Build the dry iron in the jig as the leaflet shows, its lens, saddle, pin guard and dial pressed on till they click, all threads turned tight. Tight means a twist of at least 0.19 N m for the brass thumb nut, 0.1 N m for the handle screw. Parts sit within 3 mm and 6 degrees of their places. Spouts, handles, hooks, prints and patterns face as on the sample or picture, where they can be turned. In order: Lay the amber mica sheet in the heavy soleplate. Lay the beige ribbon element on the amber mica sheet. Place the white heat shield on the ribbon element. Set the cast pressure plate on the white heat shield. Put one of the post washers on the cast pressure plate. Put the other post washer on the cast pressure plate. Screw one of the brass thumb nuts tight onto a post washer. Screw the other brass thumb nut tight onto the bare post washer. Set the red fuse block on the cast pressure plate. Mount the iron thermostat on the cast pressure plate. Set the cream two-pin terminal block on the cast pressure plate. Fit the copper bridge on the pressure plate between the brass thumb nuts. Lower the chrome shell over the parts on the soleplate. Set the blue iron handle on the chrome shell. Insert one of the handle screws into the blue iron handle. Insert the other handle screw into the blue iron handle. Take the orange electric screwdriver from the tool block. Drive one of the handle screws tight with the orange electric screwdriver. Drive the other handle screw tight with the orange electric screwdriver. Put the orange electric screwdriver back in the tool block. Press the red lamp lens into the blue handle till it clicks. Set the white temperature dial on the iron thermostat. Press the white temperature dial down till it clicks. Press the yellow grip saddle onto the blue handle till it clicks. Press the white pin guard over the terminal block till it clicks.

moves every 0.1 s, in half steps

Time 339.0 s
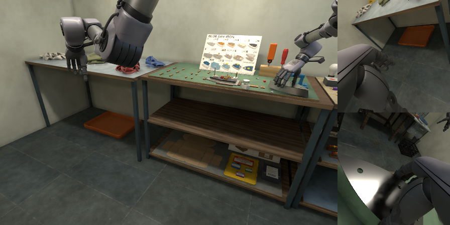C526 R670580508494600505409496459093t514494625i525601625m505603625r484604622l462594607e671494453 L406556459500600500547500411096t515512623i526395624m505394625r484394622l460398603e470516378

Ri499469502r499488502
Ri499469502r499488502
R500500500i499469502r499488502
Ri499469502r499488502
Ri499469502r499488502
Ri499469502r499488502
Ri499469502r499488502
Ri499469502r499488502
Ri499469502r499488502
Ri499469502r499488502
Rt504558495i499469502r499488502
Ri499469502r499488502
R502500499i499469502r499488502
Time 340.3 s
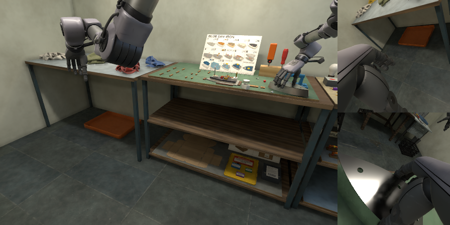C526 R670580508494600505409497459093t515494625i525601625m505603625r484604622l462594607e671494453 L406556459500600500547500411096t515512623i526395624m505394625r484394622l460398603e470516378

Ri499469502r499488502
Ri499470502m499477500r499487502
Ri499470502m499477500r499487502
Ri499470502m499477500r499487502
R498490506i499469502m499477500r499487502
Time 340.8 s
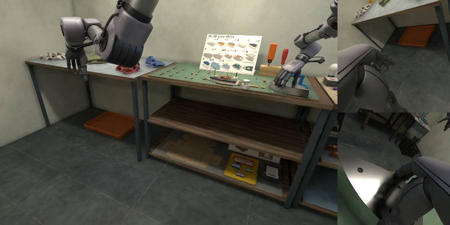C526 R670580508494600505409497459093t515494625i525601625m505603625r484603622l462594607e671494453 L406556459500600500547500411096t515512623i526395624m505394625r484394622l460398603e470516378

R494478515i499469502m499477500r499487502
R493466523i499470502m499477500r499487502
R490462526i499470502m499477500r499487502
R494466521t504557496i499470502m499477500r499487502
